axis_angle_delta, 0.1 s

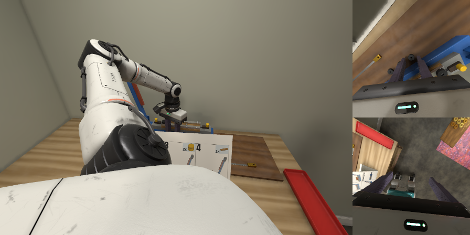R 435 -72 460, 0 0 -100, 0 -100 0, 128. L 180 690 63, 0 0 -100, -66 75 0, 39. Base. Head 80 32. Camera 86 88 565, 15 83 -53, 98 -18 0

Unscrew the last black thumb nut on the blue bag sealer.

right position: 0.0 0.0 0.0
left position: 0.0 0.0 2.5; rotation: 0.00 0.02 -1.00 25.5
base: 0.0 0.0 0.0
